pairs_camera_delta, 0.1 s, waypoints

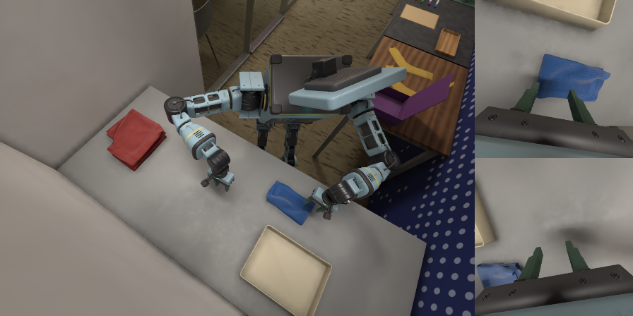R -71 132 1008, 1 59 81, -85 -42 31, 46. L 353 224 1004, -24 45 86, -80 -60 9, 57. Base. Camera 1907, 4 -43 -90

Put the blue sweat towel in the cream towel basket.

R: position x=+0 y=+0 z=+0 rotation rx=+0.2 ry=+0.0 rz=+0.5 | L: position x=+8 y=+26 z=+32 rotation rx=+0.8 ry=-1.0 rz=+1.3 | base forward=+0 left=+0 turn_left=+0.0
